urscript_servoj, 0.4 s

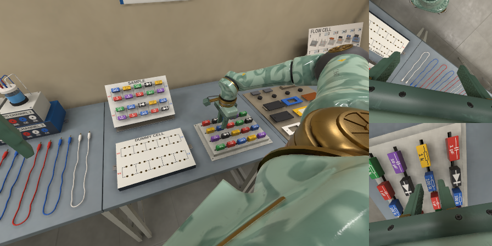R joints 91 84 -119 94 -112 70 -73, 343 -532 66, 0 0 -100, 90 -43 0, 29. L joints 139 25 -107 111 161 -98 106, 340 77 415, 0 0 -100, 0 100 0, 110. Torso joints 438. Base. Head -44 46. Camera 94 -56 597, 50 -48 -72, -69 -72 0
servoj([1.5931, 1.4723, -2.0756, 1.6472, -1.9563, 1.2220, -1.2783]) # right
rq_move(189) # right
servoj([2.4342, 0.4439, -1.8663, 1.9362, 2.8034, -1.7137, 1.8512]) # left
rq_move(0) # left
set_torso([0.438])
set_base([0.000, 0.000, 0.0000])
set_head([-0.7642, 0.8028])

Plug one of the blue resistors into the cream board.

servoj([1.5278, 1.4308, -2.0907, 1.6050, -1.9170, 1.1225, -1.2446]) # right
set_base([0.000, 0.000, 0.0001])
set_head([-0.7618, 0.8021])
